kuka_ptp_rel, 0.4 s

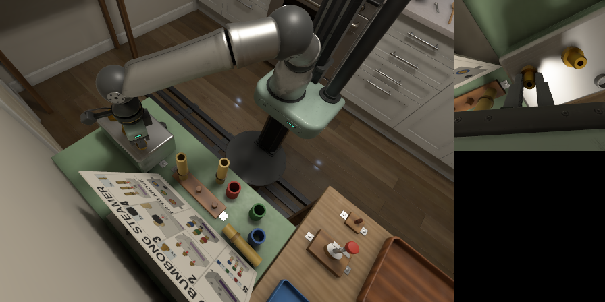R joints -15 49 -50 78 38 70 162, 629 -145 120, 0 0 -100, -34 -94 0, 18. Torso joints 510. Camera 759 230 713, -42 -26 -87, -68 73 11

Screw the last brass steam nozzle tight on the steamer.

PTP_REL {A1 0.03, A2 0.00, A3 0.04, A4 -0.02, A5 -0.04, A6 -0.01, A7 -0.10}
GRIP(46.9)
